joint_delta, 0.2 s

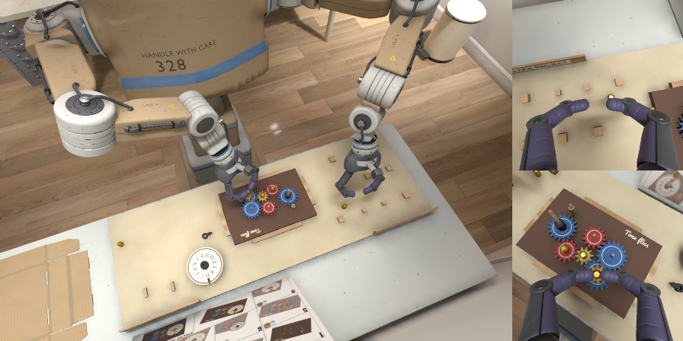R joints 98 -5 -112 101 -58 -26 -107, 398 31 885, 43 26 -87, 52 -86 0, 8, tips 0 -13 130, 0 11 131. L joints 104 46 -119 102 -48 -18 -135, 513 311 902, 49 -7 -87, -13 -99 0, 22, tips 0 20 130, 0 -19 131. Torso joints 498. Base. Camera 700 -41 1651, -42 13 -90, 34 94 -2

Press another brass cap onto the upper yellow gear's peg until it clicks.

R500501500502501498500492t500504497i500493496 L473515492420540533437501t500500500i500501500 B500500500
